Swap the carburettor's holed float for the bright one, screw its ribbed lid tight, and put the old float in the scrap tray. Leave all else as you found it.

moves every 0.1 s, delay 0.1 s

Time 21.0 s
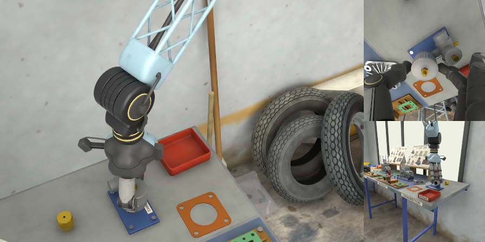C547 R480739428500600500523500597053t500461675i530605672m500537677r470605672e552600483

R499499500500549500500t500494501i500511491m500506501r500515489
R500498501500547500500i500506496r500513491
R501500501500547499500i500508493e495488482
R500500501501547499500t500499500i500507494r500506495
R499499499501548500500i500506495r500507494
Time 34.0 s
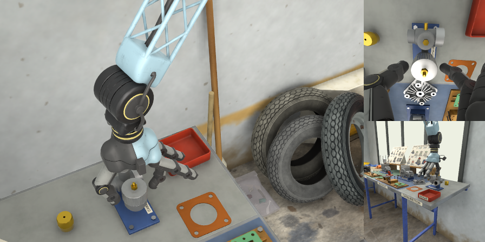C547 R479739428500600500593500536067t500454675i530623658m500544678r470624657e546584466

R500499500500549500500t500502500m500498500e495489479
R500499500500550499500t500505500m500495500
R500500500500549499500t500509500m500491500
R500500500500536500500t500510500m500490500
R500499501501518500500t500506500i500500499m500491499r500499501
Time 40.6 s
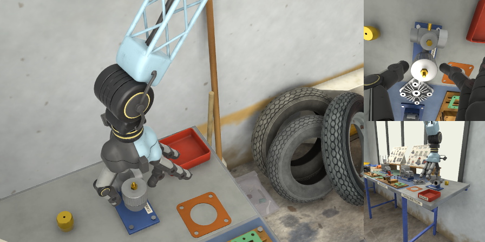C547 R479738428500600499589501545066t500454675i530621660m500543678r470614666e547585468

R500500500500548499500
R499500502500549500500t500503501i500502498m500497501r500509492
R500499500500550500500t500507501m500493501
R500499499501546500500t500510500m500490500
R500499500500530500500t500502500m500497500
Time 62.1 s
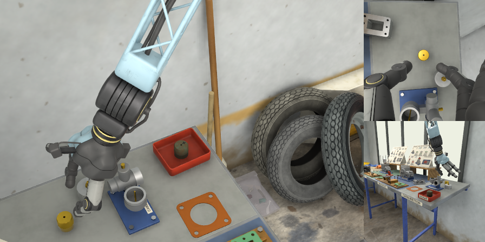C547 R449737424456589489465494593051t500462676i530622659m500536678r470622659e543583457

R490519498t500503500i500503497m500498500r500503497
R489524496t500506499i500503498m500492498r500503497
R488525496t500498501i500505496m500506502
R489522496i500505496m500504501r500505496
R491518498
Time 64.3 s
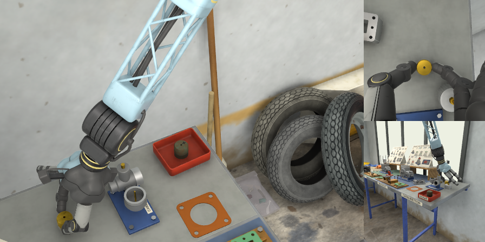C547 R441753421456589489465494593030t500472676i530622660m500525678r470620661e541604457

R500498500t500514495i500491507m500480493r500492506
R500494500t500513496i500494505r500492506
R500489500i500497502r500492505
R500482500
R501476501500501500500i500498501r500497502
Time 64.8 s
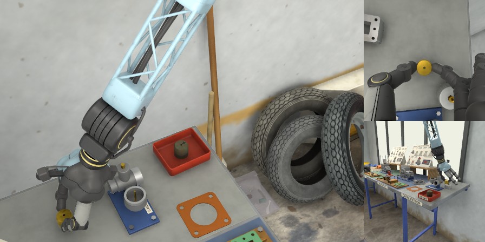C547 R441750421456589489465494593028t500473675i530609670m500525677r470608670e541602458

R504470501500503500500i500497502r500495503
R508467502500505500500
R513466501500507500500i500497502r500497502
R517470502500510500500i500499501r500498501
R520477502500511500500e504466490
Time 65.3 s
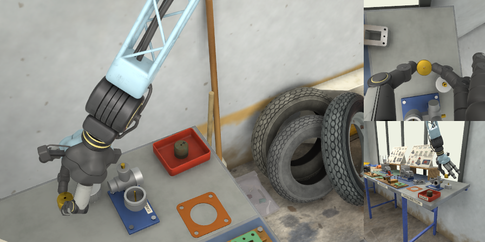C547 R445735422455589492472494596028t500473675i530605672m500525677r470603673e542585455

R521483502501511499500i500501499r500499500e506479506
R525487505500514499500i500502499r500499500
R530487506500517500500r500498501e508479508
R536489505500519500500i500499501r500497501
R537490504500519500500i500499500r500497501
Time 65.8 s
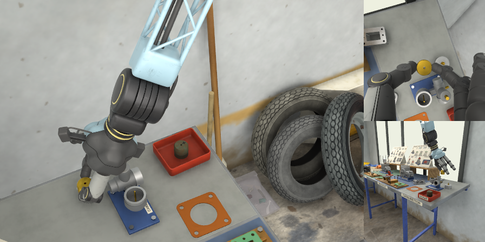C547 R457727424454589504497494600028t500473675i530608671m500525677r470600674e545572456

R537494506500519499500i500500499r500497501
R536498506500518499500i500501499r500497501
R531500505501516499500i500496502
R526503504500513499500i500493504r500498501
R519505504500510499500
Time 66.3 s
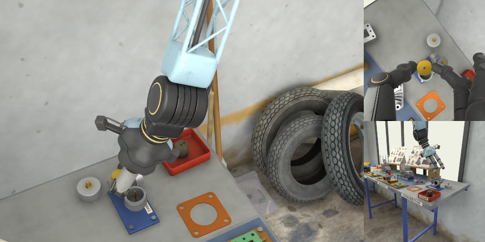C547 R474724427457589517527494596028t500473675i530604672m500525677r470595676e548566459

R514507503500507499500
R509507501i500497501
R504506500501502499500
R501504501
Ri500497501m500481494
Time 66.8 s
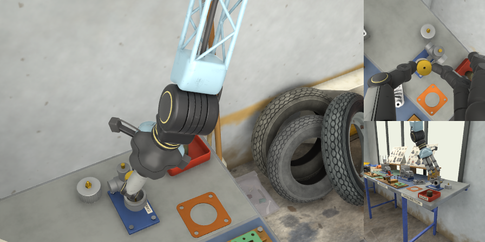C547 R480727428460589521535494593028t500473675i530598675m500525677r470595676e548568459

hold
hold
R500500499
R500502499
R500504500
R500506500
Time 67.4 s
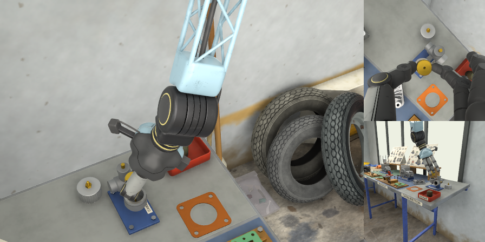C547 R480728428460589521535493593029t500473675i530595676m500525677r470595676e547568459

R500506500
R500506500
R500505500
R501506500
R500505499
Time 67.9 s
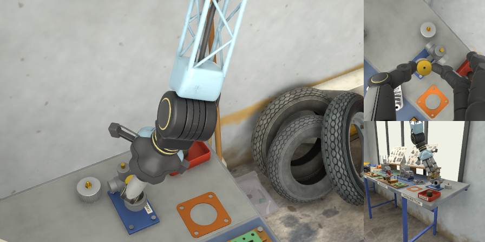C547 R480731428460589521535493593029t500473675i530595676m500525677r470595676e547571459

R500505500
R500505500
R500506500
R500506500
R500506500
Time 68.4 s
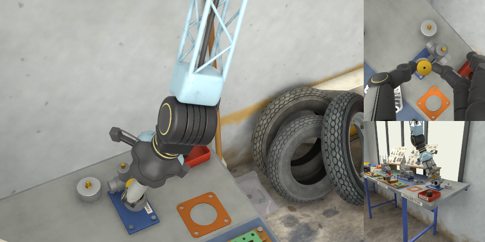C547 R480734428460589521535493593028t500473675i530595676m500525677r470595676e546573458

R500505500
R500505500e500507506
R500505500e500507506
R500506500e499506502
R500506500e499504500
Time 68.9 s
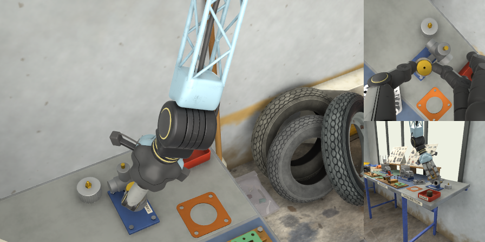C547 R480736428460589521535493593028t500473675i530595676m500525677r470595676e546577460

R500506500e499505500
R500505501e499505500
R500503501e500501501
R500501500e500501501
hold
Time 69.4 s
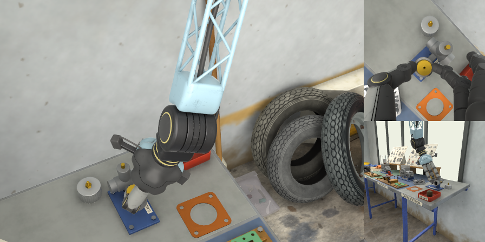C547 R480739428460589521535493593028t500473675i530595676m500525677r470595676e545579459

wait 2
Rt500506498m500491497
Rt500499500m500499500
Rm500501500
R500499500t500499500
R500496500m500501500
R500491500t500499500m500501500
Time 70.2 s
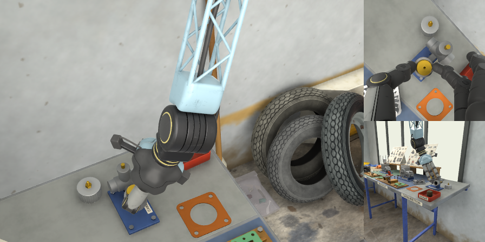C547 R480739428460589521535493593032t500471676i530595676m500527678r470595676e545579460

R498483501499499500500t500496500m500504500
R496477502499499499500t500498500m500501500
R489473507498498496500t500495500i500507497m500504500r500507497
R481474510497497493500t500493500i500516491m500507500r500517491
R475480513496496491500t500490500i500517490m500510500r500523486e506486504
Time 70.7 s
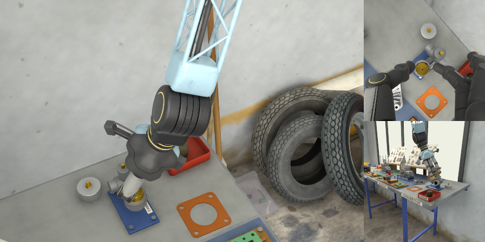C547 R477729429462591519533494594040t500467676i530599674m500530678r470598675e547571460

R473488513496496491500t500488500i500516490m500512500r500520487e504501513
R473493514496496491500i500513490m500509500r500513490e503517525
R472497514496496491500i500511491r500507494e504533537
R470503515496495489500r500505496e503546537
R469509516495495488500i500505496
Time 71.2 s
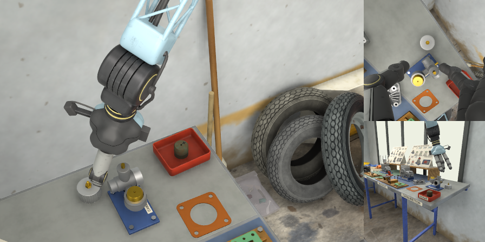C547 R464724436477597510526496597065t500455676i530621659m500543678r470620661e550573468

R471517514495494488500
R475526512495494488500
R482532509496495490500
R487534507497496492500
R493528504499497496500
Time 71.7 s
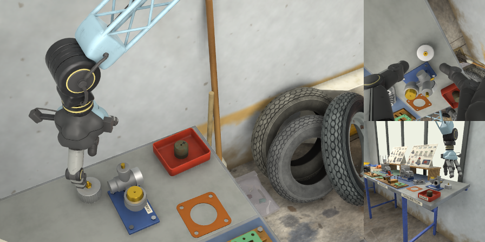C547 R452735442497600500517500599066t500454676i530625657m500543678r470625657e547602474

R497519501
R499509500
hold
R500500500500500500500
hold
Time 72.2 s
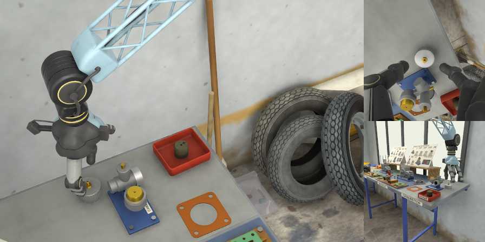C547 R451742443500600500515500599066t500454676i530625657m500543678r470625657e546613470

hold
R500503500t500502500m500498500
R500507500t500504500i500499501m500494499r500499501
R500513500t500501500i500500501m500499500r500499500
R500517499t500504500i500499501m500495500r500499501
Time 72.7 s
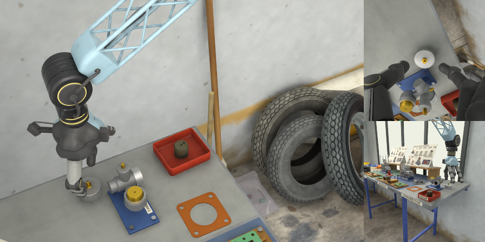C547 R451744443500600499515501599061t500456676i530624657m500540678r470625657e546614470

R501520499501500500500t500501500i500500499m500501500r500501499
R500520499m500501500
R500519500t500499500i500504496
R500516501i500505496
R500512501
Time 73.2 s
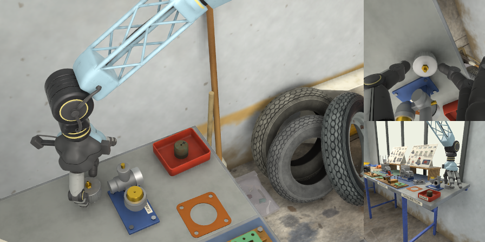C547 R451754443500600500515500599060t500457676i530621660m500541678r470625657e545622466

R501508500
R500503499i500501499
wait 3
Rt500503500m500497500
Rt500505500m500495500
hold
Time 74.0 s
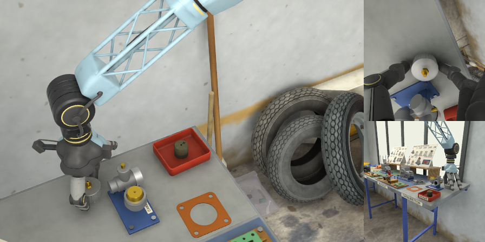C547 R451757443500600500515500599060t500457676i530625657m500541678r470625657e546625465

Rt500505500m500495500
Rt500505500m500495500
Rt500501500m500499500
Rt500511498i500497502m500483496r500496503
Rt500522493i500494505m500466488r500493506
Rt500530489i500493506m500456481r500493506
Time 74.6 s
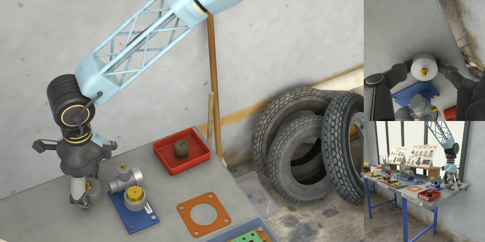C547 R451757443500600500515500599049t500463676i530623658m500535678r470623658e546625465

Rt500527491i500492506m500460484r500492506
R500497500i500492506r500492506
R500491500t500525493i500492506m500462486r500492506
R501481499t500524493i500492505m500463487r500492505
R502469498t500523493i500492505m500464487r500492505
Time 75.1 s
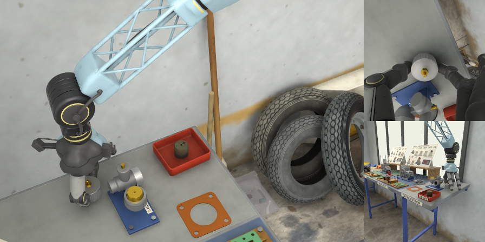C547 R451755443500600500515500599047t500464675i530612667m500534677r470611668e546624466

R505458496500499500500i500492505m500465488r500492505
R508450492500498500500t500522494i500492505m500466488r500492505
R513449486i500492504r500492504
R519454482499497499500e504452509
R527465478499497499500e506457509
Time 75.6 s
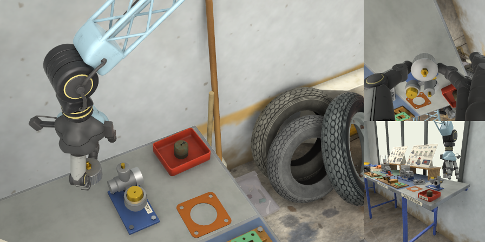C547 R455733439499600501513499599047t500464675i530599675m500534678r470599675e547605472

R536478477500497499500i500496501r500497501e507462508
R543489480500497499500
R544497486500497499500i500498501
R538500491499498499500
R528502495499498499500m500467489
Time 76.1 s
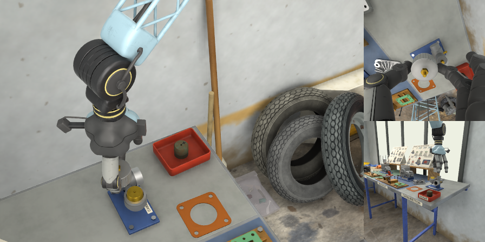C547 R474725429499600501507499600047t500464675i530595676m500534678r470595676e550586477

R516501498
hold
hold
hold
hold
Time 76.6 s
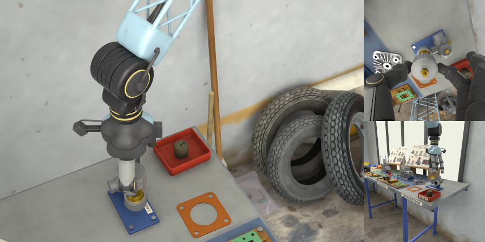C547 R479725428500600500506500600047t500464675i530595676m500534678r470595676e552583479

R500504500
R500509500
R500517500
R500521500
R501522500
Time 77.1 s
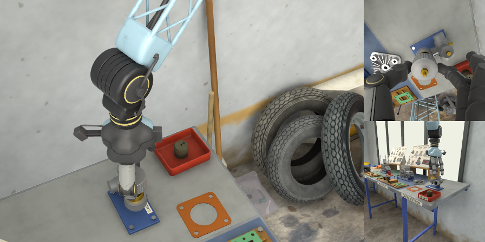C547 R479730428500600500506500600047t500464675i530595676m500534678r470595676e551586479

R500520500
R500516500
R500511500
R501506500
R500503500
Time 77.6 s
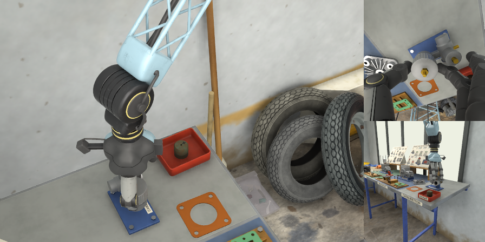C547 R479738428500600500506500600047t500464675i530595676m500534678r470595676e550593477

R500501500
hold
hold
R500501500500507500500t500520495m500469490
R500501500500516500500
R500501500500528500500t500519495m500470491
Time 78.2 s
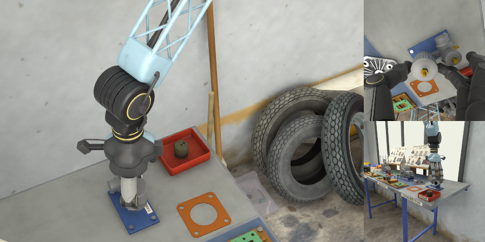C547 R479739428500600500509500600047t500464675i530595676m500534678r470595676e549593477

R501501500500538500500m500471491e496491489
R501501500499545500500e494486483
R500501500500547500500
R500501500500548500500
R500501500500548500500
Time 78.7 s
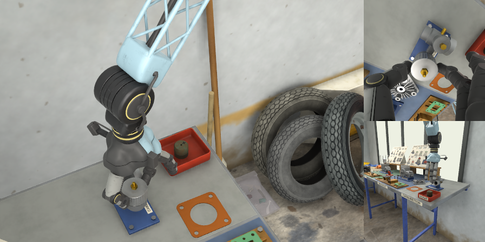C547 R479739428500600500567500575047t500464675i530595676m500534678r470595676e547587471

R500501500500548500500e496488483
R500501500500548500500
R501501500500549500500t500517496m500474492
R500501500500549500500t500508498m500488497
R500501500500550500500t500500499m500500501e495490477
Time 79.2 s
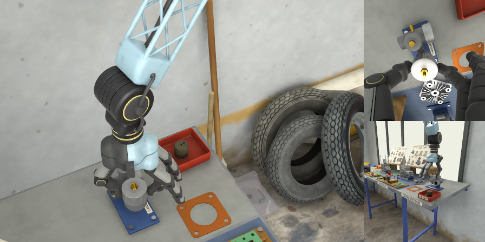C547 R479739428500600500600500500047t500464675i530595676m500534678r470595676e545582462

R500501500500542500500t500499500m500501500
R500501500500526500500
R500500500500502500500t500499500m500500499
R500499500500475500500t500499500m500501500
R500499500500456500500t500494500i500505497m500505500r500505497
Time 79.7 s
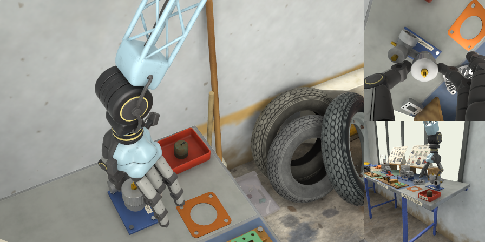C547 R479739428500600500585500448052t500461676i530595676m500537678r470595676e544578456

R500499500500450500500t500491500i500516491m500508500r500516491
R500499500500450500500i500520488m500506500r500517491
R500499500500451500500t500496500i500519488r500521487
R500499500500452500500i500512492r500515489
R500499500500453500500i500509494r500510492
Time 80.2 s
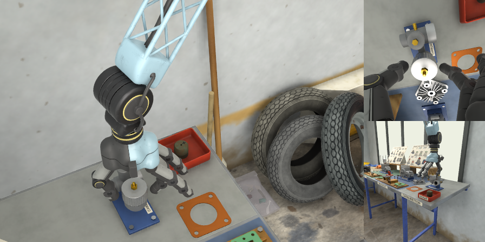C547 R479738428500600500597500526067t500453675i530613665m500543678r470613666e546584466

R501501499499453500500i500507495r500505495e508521527
R501501499499453500500i500505496m500499500r500503497e513534539
R501501500499454500500t500504500m500496500r500502498e515541541
R500500501499455501500t500507500m500493500
R500500499500458501500t500511500m500490500e508520517
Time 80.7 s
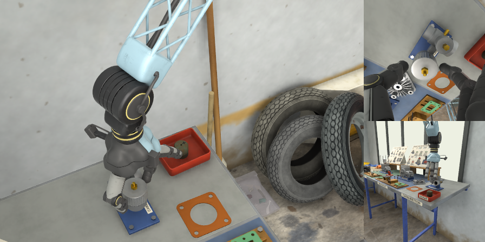C547 R480738428501600500547500588065t500454676i530624657m500543678r470624657e551596480

R500500498500472501500t500503500m500495500r500500501
R501500500500491500500t500513497i500497503m500480495r500496504
R500500501500517500500t500522493i500494505m500464487r500493506e492478483
R500501499500537500500t500530490i500491508m500455481r500493506e485461465
R500499499500548500500t500527491m500459483r500492506e483455456
